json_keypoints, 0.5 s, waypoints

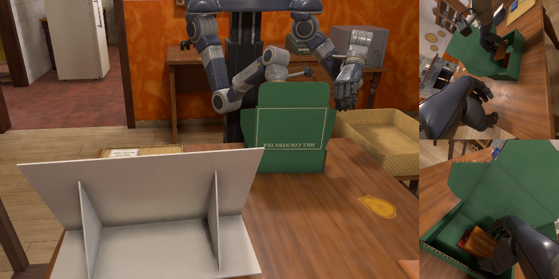R 523 2 859, 0 0 -100, 99 -10 0, 51, tips 14 13 124, 21 79 125, 4 79 125, -12 79 122, -28 90 109. L 457 235 911, 26 10 -96, -63 77 -9, 30, tips 15 -24 124, 21 -69 125, 4 -70 125, -13 -70 121, -27 -72 109. Base. Camera 1495 -330 1304, -90 10 -43, 11 99 0
{"right": {"points": [523.9, 2.8, 979.2, 488.1, 6.2, 859.4, 558.4, -1.2, 859.0], "thumb": [14.4, 13.4, 124.2], "index": [21.1, 78.8, 125.4], "middle": [4.1, 79.3, 125.2], "ring": [-12.2, 79.2, 121.9], "little": [-27.6, 90.1, 108.9]}, "left": {"points": [426.0, 223.1, 1026.2, 440.8, 254.6, 908.7, 472.4, 215.6, 913.0], "thumb": [14.6, -24.1, 124.0], "index": [21.1, -69.5, 125.4], "middle": [4.1, -69.6, 125.3], "ring": [-13.0, -69.8, 121.3], "little": [-27.4, -71.8, 108.9]}, "base": [0.0, 0.0, 0.000]}

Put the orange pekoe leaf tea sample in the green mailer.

{"right": {"points": [540.9, 4.6, 918.7, 513.4, 7.8, 798.6, 568.8, 2.0, 798.7], "thumb": [14.7, 31.2, 121.4], "index": [21.0, 69.8, 124.3], "middle": [4.2, 74.8, 124.4], "ring": [-12.3, 75.4, 122.1], "little": [-27.5, 90.3, 109.0]}, "left": {"points": [425.6, 222.6, 1026.5, 440.5, 254.1, 909.0, 471.9, 215.3, 913.2], "thumb": [14.7, -24.0, 124.0], "middle": [4.1, -69.7, 125.3], "ring": [-13.0, -69.8, 121.2], "little": [-27.4, -71.9, 108.9]}, "base": [0.2, 0.0, 0.000]}
